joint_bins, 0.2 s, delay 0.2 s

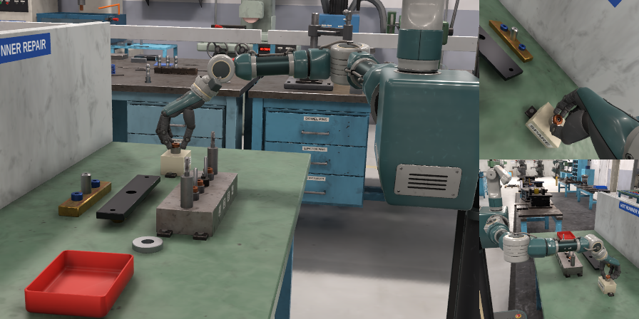R joints 113 74 -117 86 98 -47 -4, 591 -414 75, 4 -1 -100, 97 24 4, 20, tips 15 30 125, 22 64 126, 4 66 125, -12 60 122, -28 62 109. Torso joints 574. Base. Camera 172 1201 450, 15 -96 -24, -99 -16 2

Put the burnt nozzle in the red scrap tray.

128 128 128 128 128 128 128 89 128 129 128 128 127 128 128 127 128 128 129 128 128 129 128 128 128 128 128
